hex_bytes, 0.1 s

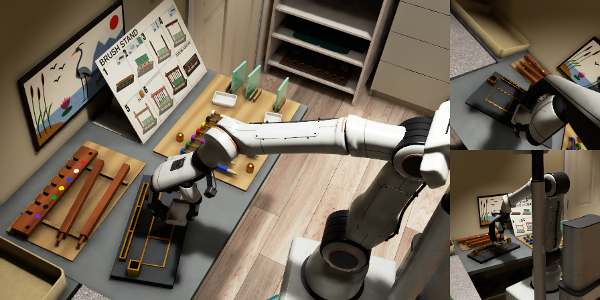R -48 1157 861, 9 99 -5, -98 10 19, 48, tips 21 32 176, 33 101 178, 9 101 178, -14 60 80, -31 60 72. Base. Camera 2159, 5 73 69, 100 -7 0

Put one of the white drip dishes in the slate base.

92884380081D80B7CCC17800800800800800800800800800800800800800800800800800800
